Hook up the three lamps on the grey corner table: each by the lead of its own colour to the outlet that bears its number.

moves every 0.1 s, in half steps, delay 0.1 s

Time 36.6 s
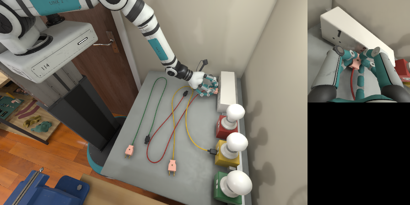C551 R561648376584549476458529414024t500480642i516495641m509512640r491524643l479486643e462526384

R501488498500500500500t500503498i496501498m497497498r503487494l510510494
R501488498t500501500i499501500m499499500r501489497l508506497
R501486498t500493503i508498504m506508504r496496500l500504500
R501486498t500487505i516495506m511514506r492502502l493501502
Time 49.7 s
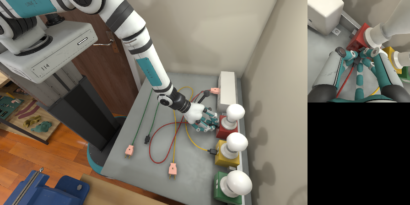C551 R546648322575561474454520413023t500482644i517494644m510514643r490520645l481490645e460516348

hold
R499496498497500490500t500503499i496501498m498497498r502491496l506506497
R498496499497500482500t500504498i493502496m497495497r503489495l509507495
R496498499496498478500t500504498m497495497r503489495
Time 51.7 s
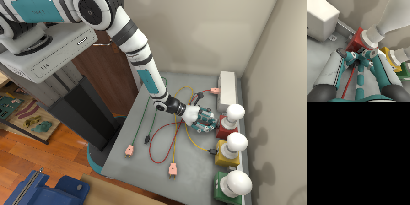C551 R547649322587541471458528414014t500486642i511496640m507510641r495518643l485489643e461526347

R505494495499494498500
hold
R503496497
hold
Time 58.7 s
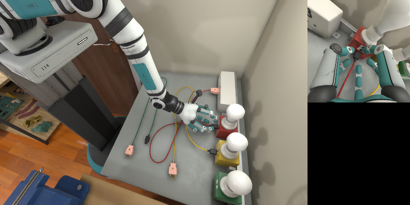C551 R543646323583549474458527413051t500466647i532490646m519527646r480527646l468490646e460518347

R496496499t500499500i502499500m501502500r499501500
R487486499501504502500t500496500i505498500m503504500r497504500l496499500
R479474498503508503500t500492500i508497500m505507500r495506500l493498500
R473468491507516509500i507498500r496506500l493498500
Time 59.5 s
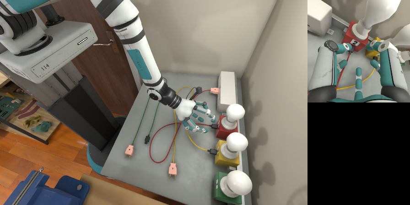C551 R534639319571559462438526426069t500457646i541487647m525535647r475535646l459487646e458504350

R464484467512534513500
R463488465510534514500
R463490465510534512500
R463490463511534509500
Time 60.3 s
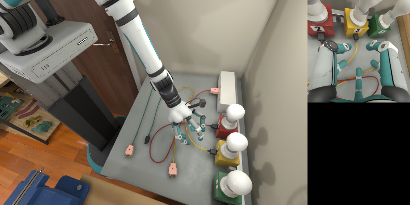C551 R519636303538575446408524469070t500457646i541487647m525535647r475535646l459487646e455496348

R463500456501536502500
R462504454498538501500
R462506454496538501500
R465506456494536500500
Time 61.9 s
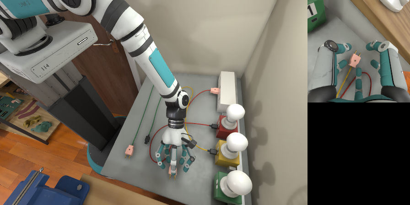C551 R500644279488567426409523535070t500457646i541487647m525535647r475535646l459487646e458514342

R489510489
R482522480
R486526485
R492524494t500501500i498500500m499499500r501499500l501501500
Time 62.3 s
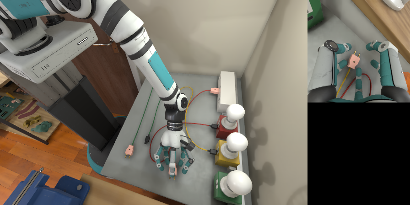C551 R498648277488567426409523535070t500457646i541487647m525535647r475535646l459487646e458517340

R498514499t500505500i495501500m497496500r503496500l505502500
R498506501t500508500i492503500m495493500r505493500l508503500
R498504501t500511500i490503500m494491500r506491500l510503500
R499504502t500511500i489504500m493491500r507491500l511503500
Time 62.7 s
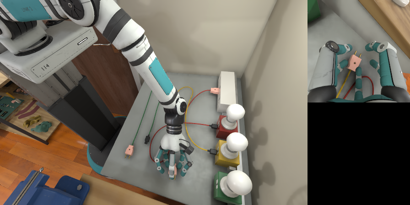C551 R497651277488567426409523535059t500463647i536488647m522530647r478530646l464489647e458520340

R499502502t500511500i489504500m493491500l511503500
R497500503t500500499i498501498m499498498r501497498l503502498
Rt500498498i499500497m499499497r500496497l503503497
R498496501i501500498l501503497
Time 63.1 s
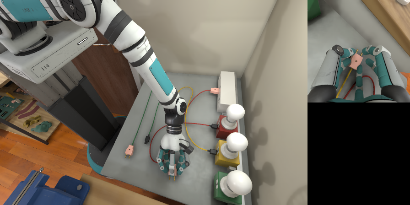C551 R497652277488567426409523535042t500472646i526492646m516522646r483527646l472488647e458520340

R498488501500502500500m500500499
R498476501
R498462499
R498458499
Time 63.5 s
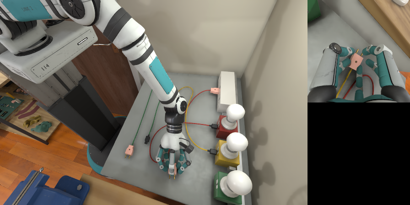C551 R497648277487567426410523536043t500470645i527492644m516523644r484527645l471488645e458516340

R498470499
hold
hold
hold
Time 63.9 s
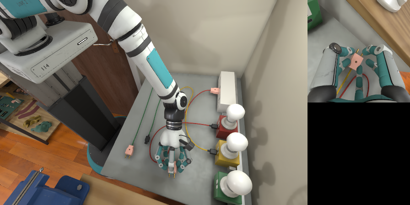C551 R497644277487567427410523536043t500470645i527492644m516523644r484527645l471488645e457513340

hold
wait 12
R501484510502492499500
R508468523502482499500
R521456544500472500500
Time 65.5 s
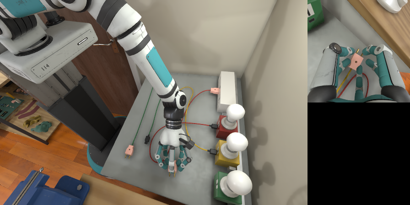C551 R499641280492567426407523531043t500470645i527492644m516523644r484527645l471488645e457509342

R528456563500464500500
R533460574502462501500
R534470578502462501500
R537480579502462501500
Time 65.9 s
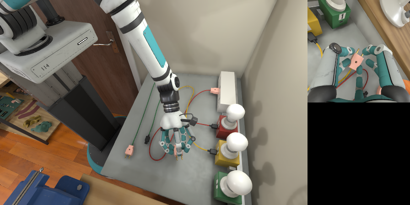C551 R506633294511568427402522505043t500470645i527492644m516523644r484527645l471488645e456498350

R537486579502460501500
R538488579502460499500
R539492580502460499500
R539496580502462501500
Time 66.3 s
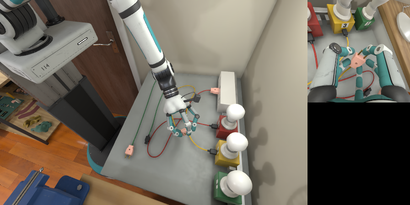C551 R516631312532568434405521476043t500470645i527492644m516523644r483526645l472489645e456494358

R538500579502462501500
R538502579504460501500
R538504579504460501500
R540506578502460499500
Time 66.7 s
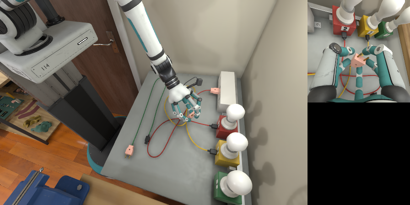C551 R525632329548570447415520451043t500470645i527492644m516523644r483526645l472489645e456493365

R542510577502460499500
R542516576504460501500
R543518573504460501500
R543524571502460499500
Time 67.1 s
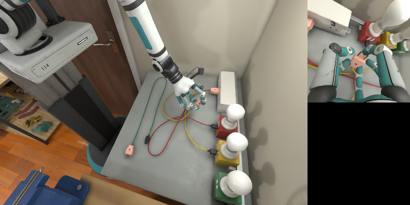C551 R535635346560571464433521429043t500470645i527492644m516523644r484526645l471489645e458496369

R545528566502462499500
R540534553502468499500
R536536540502476499500
R525534524502486499500
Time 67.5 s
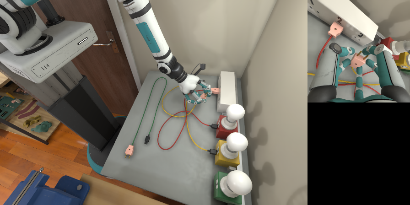C551 R544643359567572479451521415043t500470645i527492644m516523644r484526645l471489645e460505371

R515526510
R507514502
hold
hold
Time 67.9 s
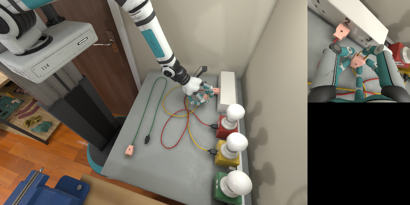C551 R547647360567572481453521414043t500470645i527492644m516523644r484526645l471489645e462509371

hold
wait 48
R491500498502496506500
R485504498504492513500
R478512494506490523500
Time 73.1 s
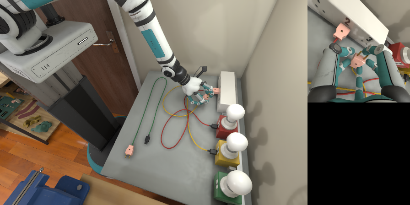C551 R546647360565574483454520414043t500470645i527492644m516523644r484526645l471489645e461508370

R475520490506488529500
R481520491505488526500
R490516493505490519500
R500510494t500497501i503499501m502503501r497500501l498501500
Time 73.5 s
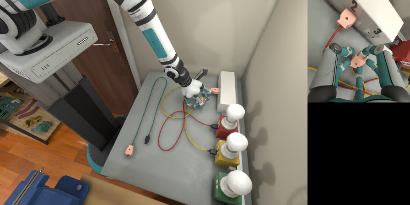C551 R542651359552585490458516411043t500470645i527491645m516523644r484526645l472489645e461508366

R507504496501498504500t500491501i509497501m506508502r493505501l492499501
R510500497t500488502i513496502m508511503r491508502l488498502
R510496497t500490501i512496501m507510502r492508501l489498501
R504494499i507498501r495506501
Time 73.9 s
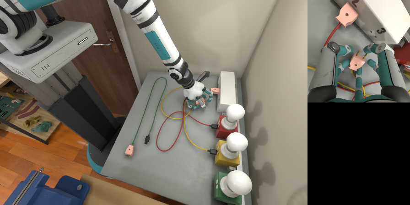C551 R544653358549587492459515410061t500460646i536488646m522531646r478531646l464488646e462510365

R499492498501502496500l497499500
R495490497497500490500m501501500r499501500
R493488498498500486500
R492482502498500480500
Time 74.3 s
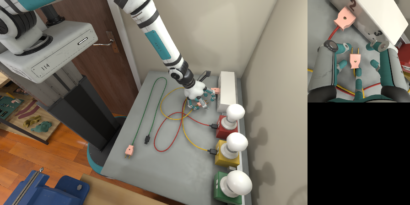C551 R544652358553584491459516410070t500457646i541487647m525535647r474535646l459487646e461509366

R492478502498500478500
R492478502495500476500
R492478502495500476500
R492480508496500478500
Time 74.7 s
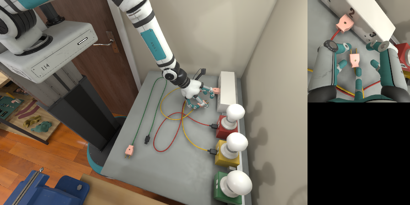C551 R544647358566575489462520410070t500457646i541487647m525535647r474535646l459487646e461507367

R493482512497500482500
R494490510499500488500
hold
hold
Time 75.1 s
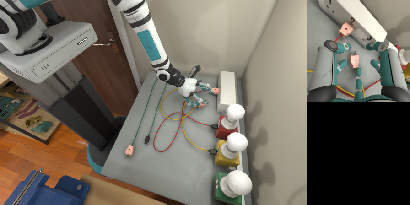C551 R543645361573567488465523409070t500457646i541487647m525535647r474535646l459487646e461507368

hold
hold
R496496499500492500500
R495496497500484500500
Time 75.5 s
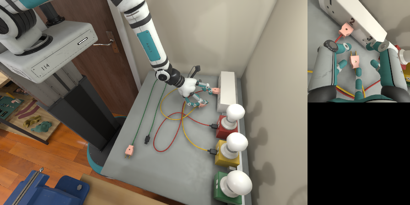C551 R543645361574567490467523409070t500457646i541487647m525535647r474535646l459487646e461507368

R494496493500472500500
R492496494500464500500
R492496494500462500500
R494498493502460499500
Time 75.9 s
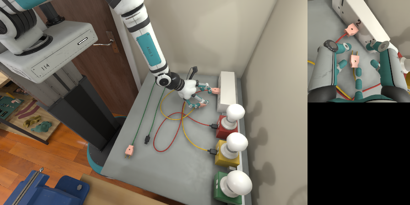C551 R542644360574567507488522403070t500457646i541487647m525535647r474535646l459487646e460506360

R494500493502460499500
R492500494500462500500
R493498496500468500500
R495498495500476500500
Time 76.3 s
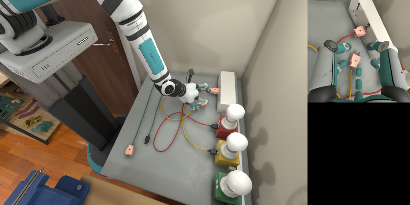C551 R541644360570567526515522404070t500457646i541487647m525535647r474535646l459487646e459508351

hold
R496500499502496499500
hold
hold
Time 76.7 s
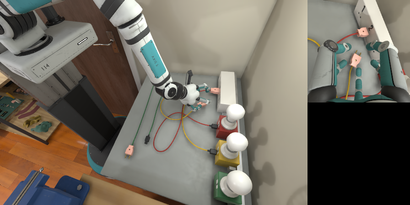C551 R541645360568567530520523405070t500457646i541487647m525535647r474535646l459487646e459509349

R499496498500500500500
hold
R506502498
R520514497
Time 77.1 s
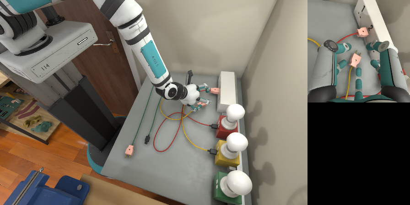C551 R541645359568567530520523405070t500457646i541487647m525535647r474535646l459487646e459509349

R524524495
R512526497
R500518500t500503500i496501500m498497500r502498500l503501500
R496508501t500506500i493502500m496494500r504495500l506502500
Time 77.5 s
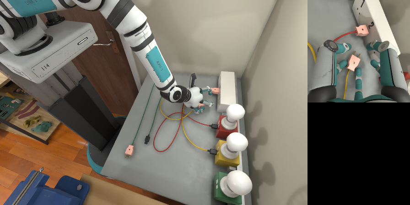C551 R545650359568567530520523405069t500457646i540487647m525534647r475535646l460487646e460516349

R498504499t500509500i490503500m494492500r506492500l509503500
R495504497t500511500i489503500m493491500r507491500l510504500
R493502498t500511500i489504500m493490500r507491500l511504500
R493500498t500501500i498500499m499499499r500499500l501501500
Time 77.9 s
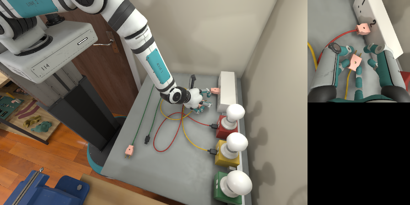C551 R544651359568567530520523405047t500469646i529491647m518525647r482528647l469489647e460517349

R496500499t500500499i497501498m498497498r501496498l503502498
R496500499i498501497r500496497l502503497
R498492499t500505498i494502498m496494498r504492497l508504497
R498480499t500505499l507504498
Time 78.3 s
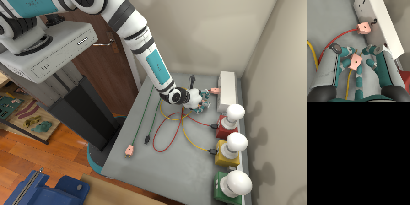C551 R544651359568567530520523405043t500470645i525492644m516522645r484527645l471488645e460516349

R498466499
R498458501t500501500
R498462501
R498480501
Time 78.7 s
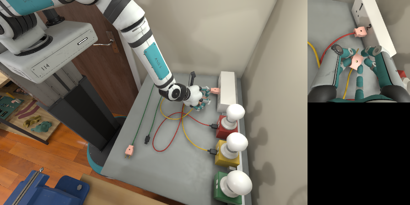C551 R544644359568567530520523405036t500474645i522493644m513518644r486526645l474488645e459510349

hold
hold
R498496499
hold
hold
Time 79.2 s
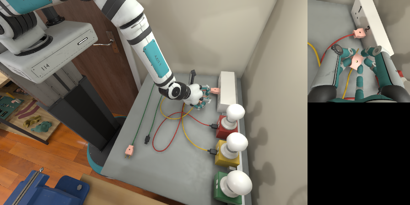C551 R544644358568567530520523405036t500474645i522493644m513518644r486526645l474488645e459509349

R498496499
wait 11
R498498501500506500500
R501498502501514502500
R502500506501524502500
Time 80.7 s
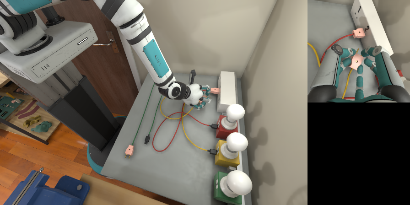C551 R544644358569567528517523404036t500474645i522493644m513518644r486526645l474488645e459509351

R502500506501532502500
R501504504501536502500
R501504504502536501500
R502504506503536503500
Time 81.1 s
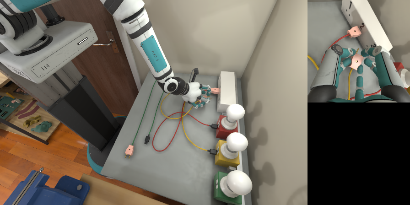C551 R545645359572568513494524403036t500474645i522493644m513518644r486526645l474488645e460508358

R502504506501536504500
R502504506501536502500
R501504504501534502500r499494499
R501502504501530502500
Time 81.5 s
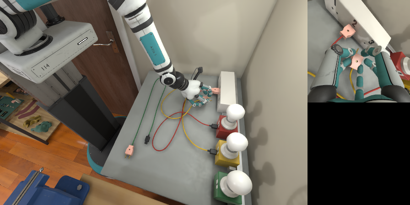C551 R546646360572569495469525408036t500474645i522493644m513518644r487526645l474488645e461508366

R501502502501526502500
R499500502501520502500
R499500502501514502500
hold
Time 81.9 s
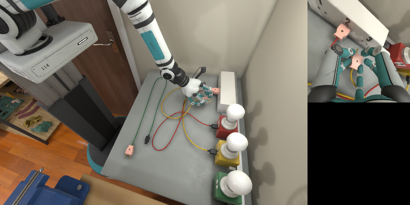C551 R546647360569571484454525415036t500474645i522493644m513518644r487526646l474488645e462509370

hold
hold
hold
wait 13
R512494497501506498500
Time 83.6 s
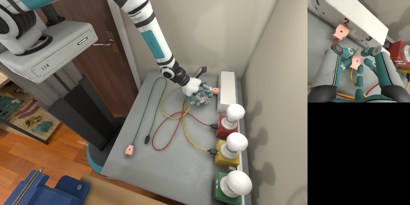C551 R547647360568571482452525416036t500474645i522493644m513518644r487526646l474488645e462509371

R526494495501508498500
R529496494502506499500
R523500492
R514500492
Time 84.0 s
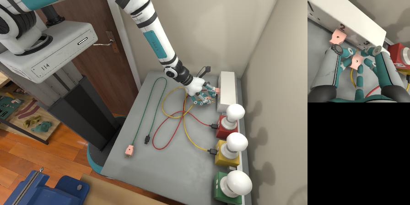C551 R552647359568571480449526418036t500474645i522493644m513518644r487526646l474488645e462512370

R509498495
R508496498
R505496496
R505498496
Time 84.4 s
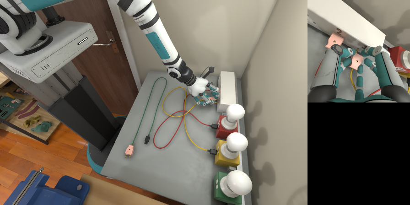C551 R554647358568571480449526418036t500474645i522493644m513518644r487526646l474488645e462513370

R505498496
hold
hold
hold
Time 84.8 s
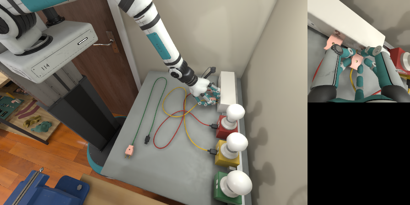C551 R556647358568571480449526418036t500474645i522493644m513518644r487526645l474488646e462514370

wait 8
R494500500495500489500t500503499i495502498m497497498r502490497l508506497
R490500501490500478500t500508497i490503495m494492495r505485494l514508494
R490502503492500477500i489504495m494491495r506485493l515509493
R495500504492500479500m496494496
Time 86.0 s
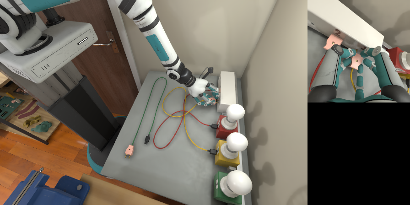C551 R555647358574563477451527417027t500479643i516495641m510514641r490524645l477487645e463516371

R496500501493500483500t500505498i494502498m497495498r504484493l513511493
R500500500494500485500t500504499r503484494
R501500498494500485500l512511493
R503498497494498485500t500502500i497502499m498497499r502483494l512512493
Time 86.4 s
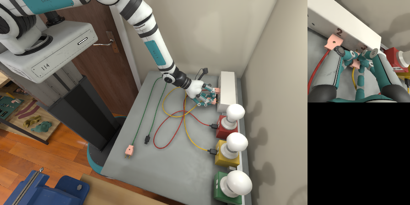C551 R554648358581554475455529416018t500484641i510496639m506509639r494523644l480486644e463521373

R508498498495498491500t500502500l512512494
R509498495i497502499m498497499r502483494l513512494
Rt500502500i497502499m498496499r502482494
R503496497t500502499i496502498r503482493l513513493
